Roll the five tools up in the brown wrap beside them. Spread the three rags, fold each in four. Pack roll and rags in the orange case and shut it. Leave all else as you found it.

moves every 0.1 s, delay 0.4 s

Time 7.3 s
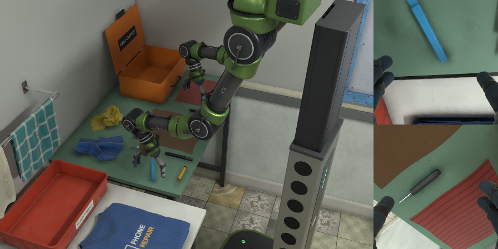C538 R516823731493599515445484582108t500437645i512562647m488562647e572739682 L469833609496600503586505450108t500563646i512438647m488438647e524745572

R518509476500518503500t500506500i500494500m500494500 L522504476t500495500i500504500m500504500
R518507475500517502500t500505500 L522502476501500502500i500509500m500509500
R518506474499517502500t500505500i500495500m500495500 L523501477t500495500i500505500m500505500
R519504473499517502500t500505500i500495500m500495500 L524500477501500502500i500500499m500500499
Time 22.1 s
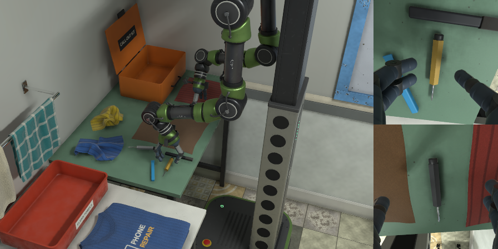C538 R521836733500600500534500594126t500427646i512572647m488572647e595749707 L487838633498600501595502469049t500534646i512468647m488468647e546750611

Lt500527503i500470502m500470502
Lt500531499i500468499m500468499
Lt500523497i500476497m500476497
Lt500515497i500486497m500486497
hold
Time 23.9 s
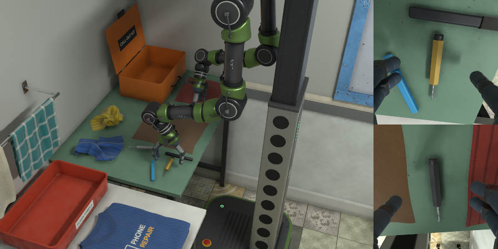C538 R521836733500600500534500594083t500449646i512549647m488549647e595749707 L487838633498600501595502469083t500551646i512451647m488451647e546750611

Rt500511494i500490494m500490494 Lt500489493i500510495m500510495
Ri500495499m500495499 Lt500494499i500505499m500505499
Rt500504498i500497499m500497499 Lt500497499i500502499m500502499
Rt500502500i500498500m500498500 Lt500498500i500502500m500502500
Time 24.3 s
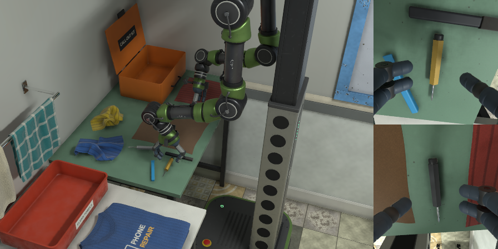C538 R521836733500600500534500594050t500465633i512533634m488533634e595749707 L487838633498600501595502469049t500534633i512468633m488468633e546750611

Rt500502499i500498499m500498499 Lt500498499i500501500m500501500
Rt500505498i500496499m500496499 Lt500495498i500503499m500503499
Rt500501500i500499500m500499500 Lt500499500i500501500m500501500
Rt500503499i500498499m500497499 Lt500497499i500503499m500503499
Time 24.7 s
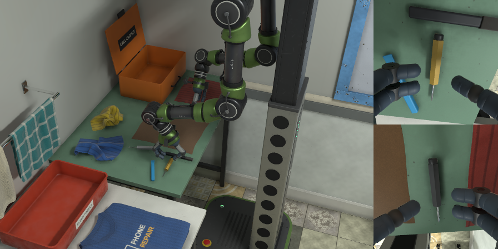C538 R521836733500600500534500594034t500474629i512525631m488525631e595749707 L487838633498600501595502469034t500526629i512475630m488475630e546750611

Rt500499501i500500501m500500501 Lt500501501i500500501m500500501
Rt500503499i500497499m500497499 Lt500497499i500502499m500502499
Rt500500501i500500501m500500501 Lt500500501i500500501m500500501
Ri500499500 Lt500497499i500503499m500503499
R501500499 Lt500501501i500500501m500500501
R501501499 L501500500
hold
R501501500
L501500500
R500501500
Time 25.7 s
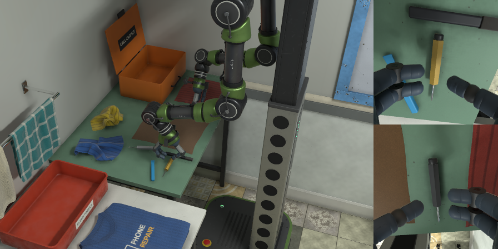C538 R521836733500600500534500594028t500477629i512522630m488522631e595749707 L487838633498600501595502469026t500522629i512479630m488479630e546750611

hold
R501501500 L501500499500500499500
hold
R501501500
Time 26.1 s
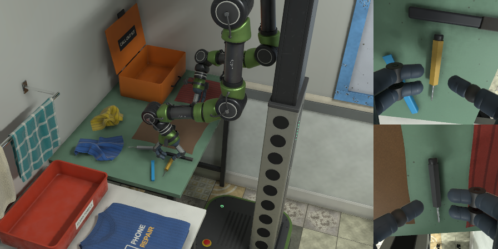C538 R521836733500600500534500594028t500477629i512522630m488522631e595749707 L487838633498600501595502469028t500523629i512478631m488478631e546750611

L500500500
hold
R501500500
R501501500 L501500500
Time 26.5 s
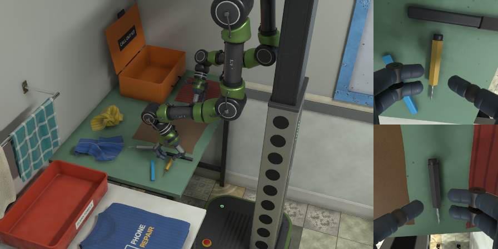C538 R521837733500600500534500594028t500477629i512522630m488522631e594749707 L487838633499600501595501469028t500523629i512478631m488478631e546750611

hold
R500501500 L501501500
hold
hold
R501501499
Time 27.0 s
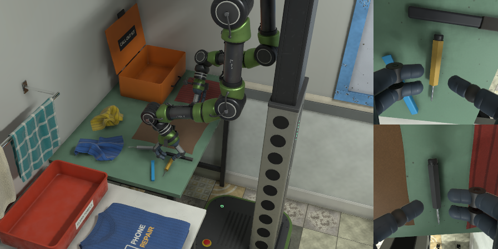C538 R521837733500600500534500594028t500477629i512522630m488522631e594749707 L487838633499600501595501469028t500523629i512478631m488478631e546750611

hold
R501501500 L501500499
R501501500
hold
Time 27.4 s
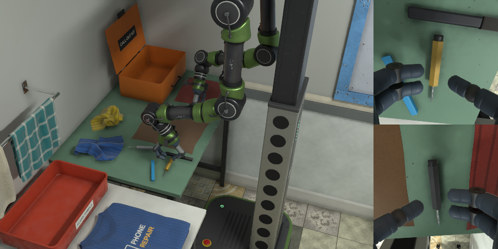C538 R520838733500600500534500594028t500477629i512522630m488522631e594749707 L487839633499600501595501469028t500523629i512478631m488478631e545750611

L501500500
R501501500
hold
L501500500
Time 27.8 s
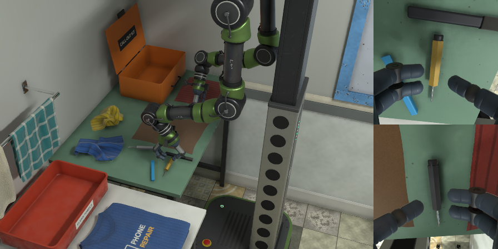C538 R521838733500600500534500594028t500477629i512522630m488522631e594749707 L487839633499600501595501469028t500523629i512478631m488478631e545750611

R500500500 L501501500500500499500
R500501500
hold
hold
R501500500
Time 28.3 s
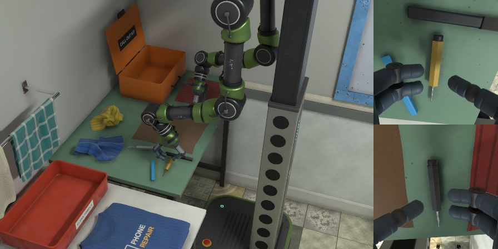C538 R521839733500600500534500594028t500477629i512522630m488522631e594749707 L487839633499600501595501469028t500523629i512478631m488478631e545750611

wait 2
R501501499 L500501499
R501502499 L500502500
R501504499 L500503500
R500504500 L501504500
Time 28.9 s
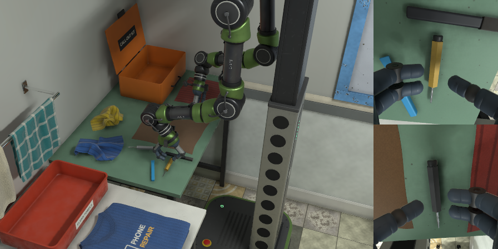C538 R521839733500600500534500594028t500477629i512522630m488522631e593749707 L487839633500600500595500469028t500523629i512478631m488478631e545750611

R501505500 L501505499
R501505500 L501505499
R501505500 L501505500
R500505500 L501505500
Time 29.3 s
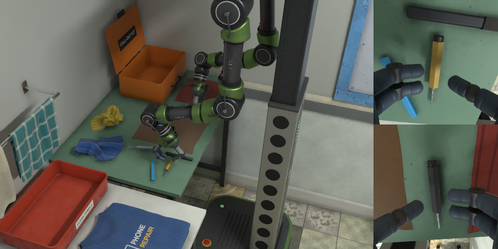C538 R521840733500600500534500594028t500477629i512522630m488522631e593749708 L486840633500600500595500469028t500523629i512478631m488478631e544750611

R501505500 L501506500
R501505499 L501506500
R501505499 L501505500
R501506499 L501505500
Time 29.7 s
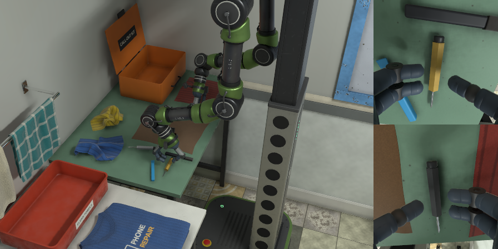C538 R520842733500600500534500594028t500477629i512522630m488522631e592749708 L487842633500600500595500469028t500523629i512478631m488478631e543750612

R501506500 L500505499
R501505500 L500505499
R500505500 L500505500
R501505500 L501505500
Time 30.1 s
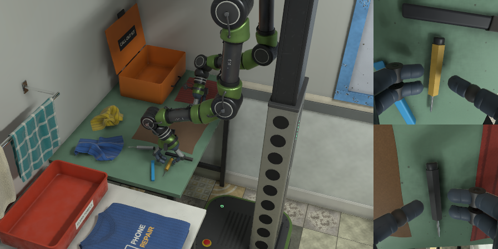C538 R520844733500600500534500594028t500477629i512522630m488522631e592749709 L487844633500600500595500469028t500523629i512478631m488478631e542750612

R501505500 L501505500
R501505500 L501505500
R501504499 L501504500
R501503499 L501503499
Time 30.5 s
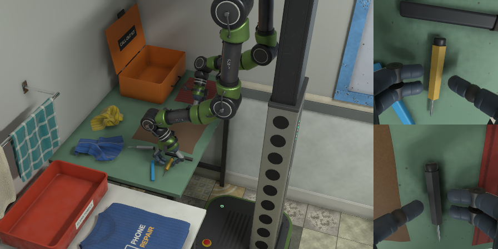C538 R520846733500600500534500594028t500477629i512522630m488522631e591749709 L486846633500600500595500469028t500523629i512478631m488478631e542750613

hold
hold
L501500500
hold
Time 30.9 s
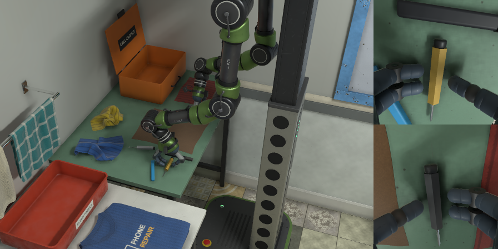C538 R521848733500600500534500594028t500477629i512522630m488522631e590749710 L486848633500600500595500469028t500523629i512478631m488478631e540750613

hold
Rt500505500i500495500m500495499 Lt500495500i500505500m500505500
hold
Rt500505500i500495500m500495500 Lt500495500i500505500m500505500
Rt500505500i500495500m500495500 Lt500495500i500505500m500505500
Rt500505500i500495500m500495500 Lt500495500i500505500m500505500
Rt500505500i500495500m500495500 Lt500495500i500505500m500505500
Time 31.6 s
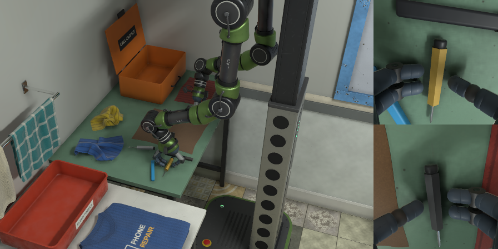C538 R521848733500600500534500594023t500480629i512520630m488520631e590749710 L486848633500600500595500469023t500521629i512480631m488480631e540750613

Rt500499500i500500501m500495500 Lt500499500i500501500m500501500
Rt500501499i500499499m500499499 Lt500498499i500502499m500502499
Rt500504497i500498498m500499498 Lt500497498i500502498m500503498
hold
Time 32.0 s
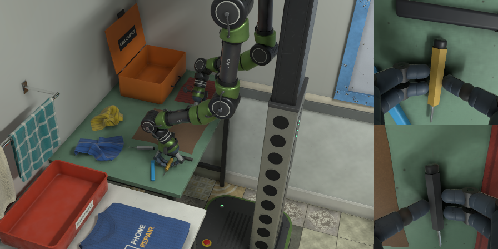C538 R521848733500600500534500594013t500485629i512515630m488515630e590749710 L486848633500600500595500469013t500515629i512485631m488485631e540750613

Rt500504498i500498499 Lt500496498i500503498
Rt500503499 Li500503499
hold
Rm500498499
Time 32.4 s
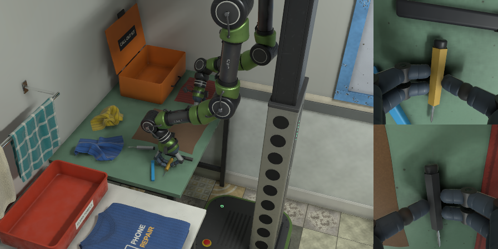C538 R521848733500600500534500594011t500485629i512514630m488514630e590749710 L486848633500600500595500469011t500515630i512486631m488486631e540750613

hold
hold
Rt500501500i500499500m500499500 Lt500498499i500501499m500502499
Rt500500499i500499500m500500501 Lt500501500i500501500m500501500
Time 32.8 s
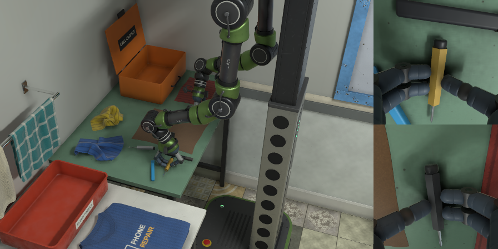C538 R521848733500600500534500594010t500487629i512514630m488514630e590749710 L486848633500600500595500469011t500514629i512487630m488486631e540750613

Rt500498500i500502500m500502500 Lt500502500i500498500m500498500
Rt500497500i500503500m500503500 Lt500503500i500497500m500497500
Rt500497500i500503500m500503500 Lt500503500i500496500m500496500
hold
Rt500498500
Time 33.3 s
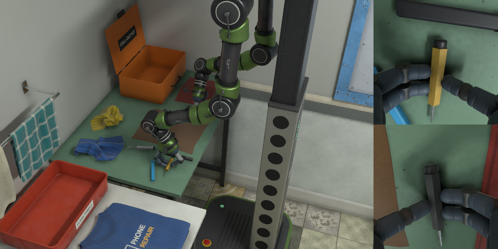C538 R521848733500600500534500594012t500485629i512514630m488515630e590749710 L486848633500600500595500469012t500516629i512486631m488486631e540750613

Ri500501500 Lt500501500
Rt500499501
hold
hold
R501501500t500499500 L501501500
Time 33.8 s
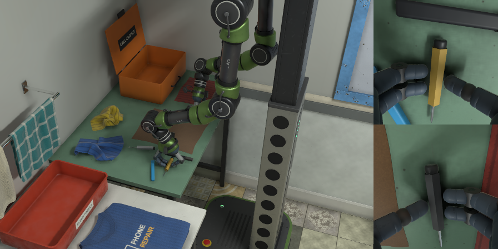C538 R521848733500600500534500594019t500481630i512518630m488517630e590749710 L486848633500600500595500469020t500519630i512482631m488482631e540750613

R501502500 L501502500
R501503500 L501502500
L500502499
R501502500 L500502499
hold
Rt500500501 L500502500
Lt500501501
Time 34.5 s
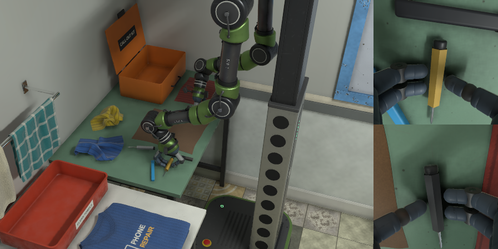C538 R521849733500600500534500594020t500481629i512518630m488517630e590749710 L486849633500600500595500469019t500519629i512482631m488482631e540750613

hold
Rt500503501i500496500m500496500 Lt500497501i500504500m500505500
Rt500504500i500495500 Lt500496501i500505500
R501502500t500504500i500495500m500496500 Li500505500m500505500
Rt500500501i500495500m500495500 Lt500501501i500501500m500501500
Rt500501499i500499499m500499499 Lt500499500i500501499m500502499
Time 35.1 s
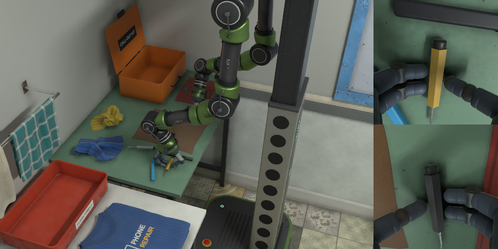C538 R520849733500600500534501594018t500482629i512517630m488517630e589749710 L487849633500600500595500469018t500518629i512483631m488483631e540750613

Rt500503499i500499499m500499499 Lt500498498i500502498m500502498
Lt500497499
Ri500498499m500498499 Lm500502499
hold
hold
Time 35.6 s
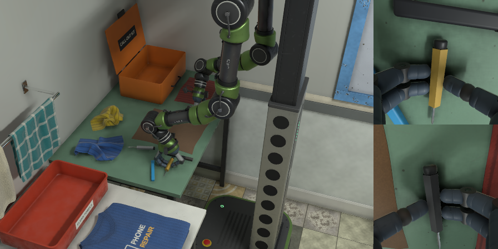C538 R521849733500600500534500594013t500483629i512514631m488514630e589750710 L487849633500600500595500469014t500517629i512486631m488486631e540750613

R501500500 L500499500
R501498500 L500498500
R501495500 L500495500
R501492500 L500492500
R501490500 L501491500
R501490499 L501490499
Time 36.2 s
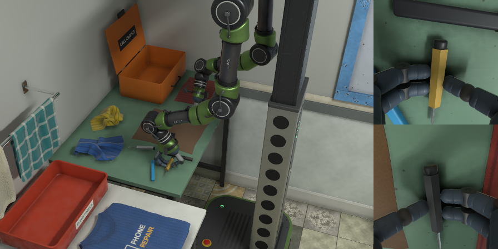C538 R520849733500600500534500594013t500484629i512514630m488514630e590750710 L487849633500600500595500469013t500516629i512486630m488486630e540750613

R501490499 L502491499
R500490499 L500490500
R500490499 L500491501
R499491498500498500500 L499491502500500501500
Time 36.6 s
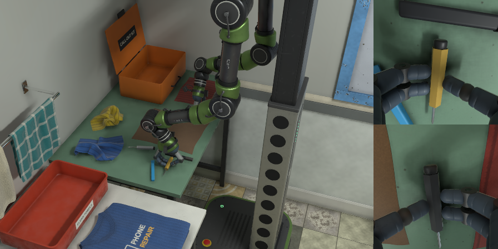C538 R520847733500600500534500594012t500484629i512514630m488514630e591749709 L486847633500600500595500469013t500516629i512486630m488486630e541750613

R496492496501495501500 L499492504500501502500
R493492493501491501500 L499492507501501504500
R489492490501487502500 L498492509501501505500
R486493487501484502500 L497493510502501505500
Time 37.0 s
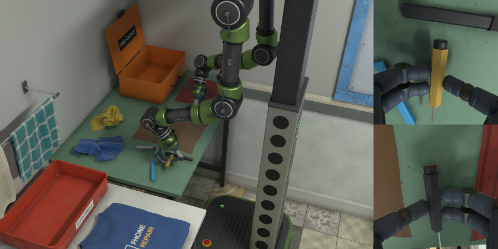C538 R520843733500600500534500594012t500484629i512514630m488514630e592749708 L486844633500600500595500469013t500516629i512486630m488486630e543750612

R484493485502481502500 L496493511502501506500
R482493485502480502500 L496493512503501506500
R482493485502480502500 L496493513502501506500
R483494485501480502500 L496493513502501506500
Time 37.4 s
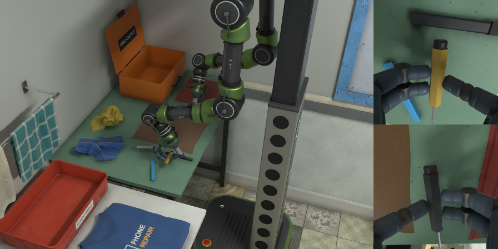C538 R518841731499600501525499597012t500484629i512514630m488514630e592749709 L486841636496600501595504468013t500516629i512486630m488486630e545750611

R482494484501480502500 L496493512502501506500
R483494484501480502500 L496493512503501506500
R482493484502480502500 L497494510502501505500
R483494484502480502500 L498495508502501504500
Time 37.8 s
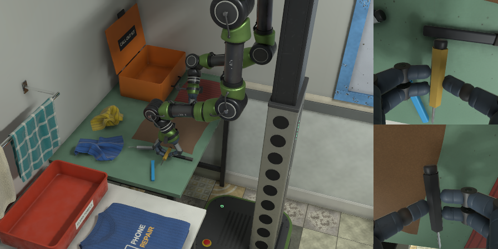C538 R511838725496600503499497600012t500484629i512514630m488514630e587750713 L483838641488599504594512467013t500516629i512486630m488486630e547750610

R482495484501480502500
R483497485501480501500
R483499485501480501500 Lt500497498i500501500
R484502485502480500500
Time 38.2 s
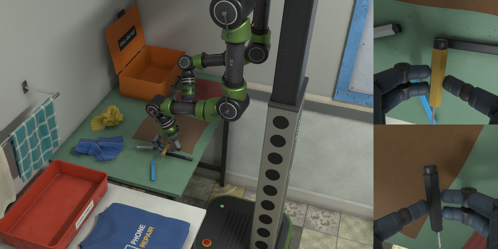C538 R504836720492600504474494597012t500484629i512514630m488514630e582750716 L482836645482598507592519467013t500516629i512486630m488486630e548750609

R483504485502480500500
R483504485502479499500
R483504484502479499500
R484504484502480499500
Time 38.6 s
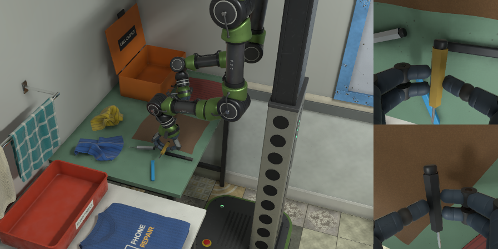C538 R497835714490599503452492587012t500484629i512514630m488514630e574750717 L481836646481598508592521466012t500516628i512486630m488486630e548750609

R484505485502480500500
R484505485501480500500
R484505485501480499500
R484505485502481499500
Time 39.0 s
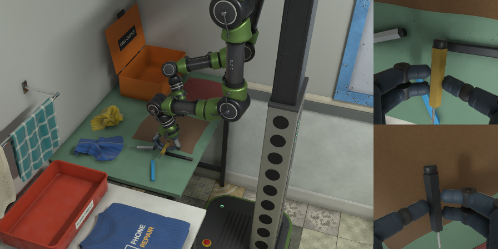C538 R492837710490599504433491574012t500484629i512514630m488514630e566749717 L481836646481598508592521466012t500515628i512486630m488486630e548750609

R485505487502482499500
R488505488501485500500
R491505492501489500500
R495505495501493500500
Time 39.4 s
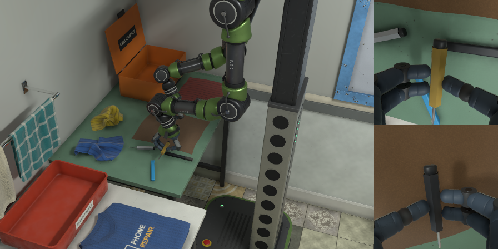C538 R486839704490599503417490555012t500484629i512514630m488514630e556747715 L481836645481598508592521466012t500515628i512486630m488486630e548750609

R498505497501496500500
R500506499
R501506500
R500506500
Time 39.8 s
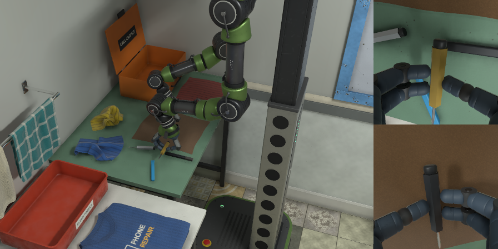C538 R481841700490599503408490538012t500484629i512514630m488514630e547744713 L481836645481598508592521466012t500515628i512486630m488486630e548750609

R500506500
R501506500
R502506500
R502506500
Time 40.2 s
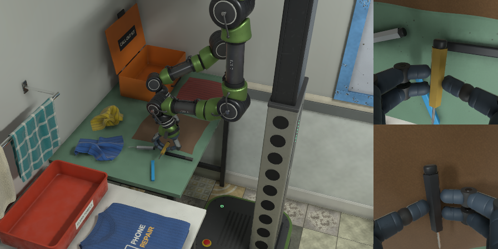C538 R480844700490599504407490534012t500484629i512514630m488514630e543743712 L481836645481598508592521466012t500515628i512486630m488486630e548750609

R501505500
R500503500
R500501500
hold
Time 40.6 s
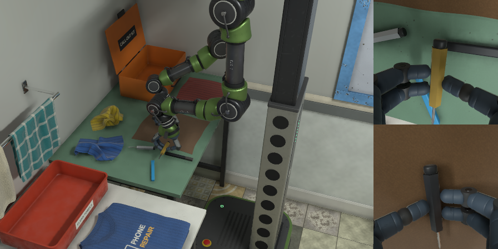C538 R480846700490599504407490535012t500484629i512514630m488514630e541742712 L481836645481598508592521466012t500515628i512486630m488486630e548750609

R502500500
hold
hold
R501500500 Lt500498499i500503499
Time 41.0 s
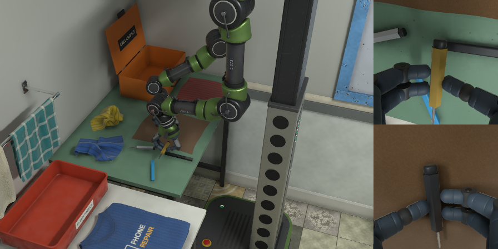C538 R480847700490599504407490535012t500484629i512514630m488514630e540741712 L481836645481598508592521466012t500515628i512486630m488486630e548750609

R501501500
Rt500501500i500499500m500499500
Rt500499500i500501500m500501500
Rt500498500i500502500m500502500
Rt500496500i500504500m500504500
Rt500495500i500505500m500505500
